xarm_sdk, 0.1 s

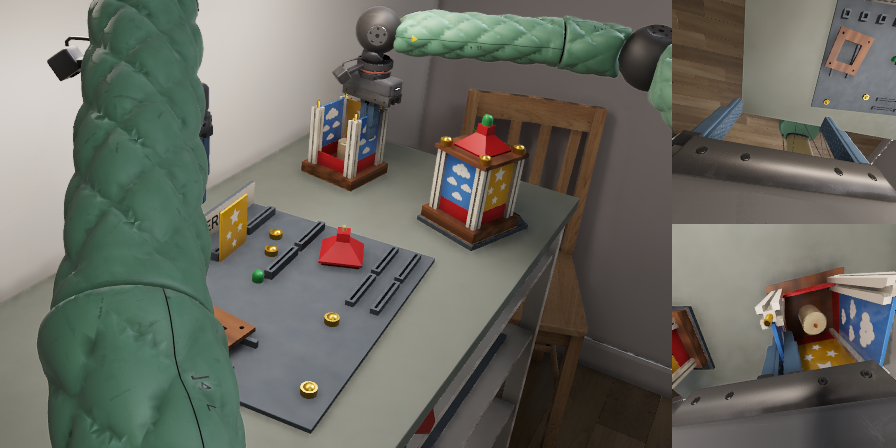R 895 -471 107, 0 0 -100, 99 -11 0, 3. L 686 361 340, 0 0 -100, 0 -100 0, 110. Base. Camera 216 852 709, 42 -77 -48, -85 -52 8
right.set_servo_cartesian([895.3, -470.9, 106.7, 179.9, -0.1, 83.8])
right.set_gripper_position(22)
left.set_servo_cartesian([686.4, 361.4, 340.4, -179.9, 0.1, 0.0])
left.set_gripper_position(850)
base.move(0.0, 0.0, 0.0)

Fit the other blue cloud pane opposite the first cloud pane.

right.set_servo_cartesian([895.4, -470.8, 106.1, 180.0, 0.0, 83.8])
right.set_gripper_position(114)
left.set_servo_cartesian([686.6, 361.1, 340.4, -179.9, 0.1, 0.0])
